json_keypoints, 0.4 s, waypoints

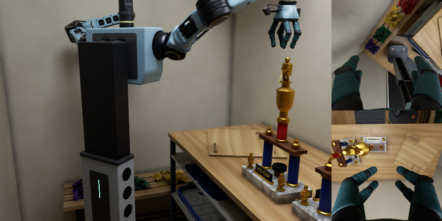R 173 -623 500, 3 3 -100, 66 75 5, 40, tips 18 -28 131, 19 28 131, -19 28 131, -19 -28 131. L 369 241 419, 0 0 -100, 0 -100 0, 112, tips 19 66 131, 19 -66 131, -19 -66 131, -19 66 131. Base. Camera -1031 -885 534, 82 52 -23, 54 -84 -1
{"right": {"points": [169.4, -627.2, 620.1, 153.6, -645.4, 498.8, 193.0, -600.6, 501.7], "thumb": [18.2, -27.8, 130.6], "index": [18.6, 28.1, 130.7], "middle": [-18.6, 27.7, 130.9], "ring": [-18.6, -27.6, 131.2]}, "left": {"points": [369.5, 240.7, 539.4, 369.3, 175.0, 419.3, 369.1, 306.7, 419.5], "thumb": [18.6, 66.1, 131.0], "index": [18.6, -66.1, 131.1], "middle": [-18.6, -66.1, 131.1], "ring": [-18.6, 66.1, 131.0]}, "base": [0.0, 0.0, 0.000]}

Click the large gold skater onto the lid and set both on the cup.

{"right": {"points": [189.3, -613.9, 602.3, 174.6, -631.2, 480.8, 213.7, -586.6, 484.3], "thumb": [18.2, -28.2, 130.7], "index": [18.6, 27.8, 130.6], "middle": [-18.6, 27.2, 130.8], "ring": [-18.6, -27.7, 131.2]}, "left": {"points": [369.2, 240.8, 539.5, 369.1, 174.9, 419.5, 368.9, 306.6, 419.5]}, "base": [0.1, 0.0, 0.000]}
